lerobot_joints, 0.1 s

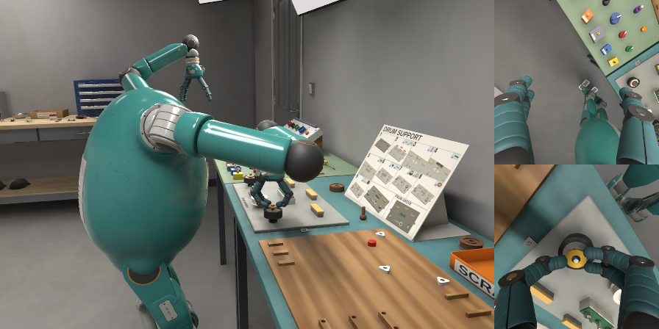R joints 68 56 -61 133 -103 97 136, 321 -150 52, 5 -3 -100, -67 74 -5, 21, tips 0 -21 129, 12 17 130, -12 17 130. L joints 103 124 -68 101 -68 114 -44, 249 542 348, 5 2 -100, 65 -76 2, 126, tips 0 75 145, 12 -74 147, -12 -74 147. Torso joints 483. Base. Camera -123 -1192 469, 32 92 -24, 94 -34 -2
{"right_j1.pos": 68.2, "right_j2.pos": 56.2, "right_j3.pos": -60.8, "right_j4.pos": 132.7, "right_j5.pos": -103.1, "right_j6.pos": 96.5, "right_j7.pos": 136.2, "right_grip.pos": 17, "right_thumb_x.pos": 0.0, "right_thumb_y.pos": -21.0, "right_thumb_z.pos": 129.3, "right_index_x.pos": 11.5, "right_index_y.pos": 16.7, "right_index_z.pos": 130.2, "right_middle_x.pos": -11.5, "right_middle_y.pos": 17.4, "right_middle_z.pos": 130.3, "left_j1.pos": 102.9, "left_j2.pos": 123.9, "left_j3.pos": -67.7, "left_j4.pos": 101.3, "left_j5.pos": -68.3, "left_j6.pos": 113.7, "left_j7.pos": -44.1, "left_grip.pos": 100, "left_thumb_x.pos": 0.0, "left_thumb_y.pos": 75.1, "left_thumb_z.pos": 145.4, "left_index_x.pos": 11.5, "left_index_y.pos": -74.0, "left_index_z.pos": 146.6, "left_middle_x.pos": -11.5, "left_middle_y.pos": -74.0, "left_middle_z.pos": 146.6, "t1.pos": 482.9, "forward.pos": 0.0, "left.pos": 0.0, "turn_left.pos": 0.0}

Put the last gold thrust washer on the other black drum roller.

{"right_j1.pos": 67.6, "right_j2.pos": 56.0, "right_j3.pos": -61.2, "right_j4.pos": 132.5, "right_j5.pos": -104.0, "right_j6.pos": 96.2, "right_j7.pos": 136.0, "right_grip.pos": 5, "right_thumb_x.pos": 0.0, "right_thumb_y.pos": -13.4, "right_thumb_z.pos": 125.6, "right_index_x.pos": 11.5, "right_index_y.pos": 10.7, "right_index_z.pos": 127.3, "right_middle_x.pos": -11.5, "right_middle_y.pos": 10.6, "right_middle_z.pos": 127.3, "left_j1.pos": 102.9, "left_j2.pos": 123.9, "left_j3.pos": -67.7, "left_j4.pos": 101.3, "left_j5.pos": -68.3, "left_j6.pos": 113.7, "left_j7.pos": -44.1, "left_grip.pos": 100, "left_thumb_x.pos": 0.0, "left_thumb_y.pos": 75.1, "left_thumb_z.pos": 145.4, "left_index_x.pos": 11.5, "left_index_y.pos": -74.0, "left_index_z.pos": 146.6, "left_middle_x.pos": -11.5, "left_middle_y.pos": -74.0, "left_middle_z.pos": 146.6, "t1.pos": 482.9, "forward.pos": -0.1, "left.pos": 0.0, "turn_left.pos": 0.0}
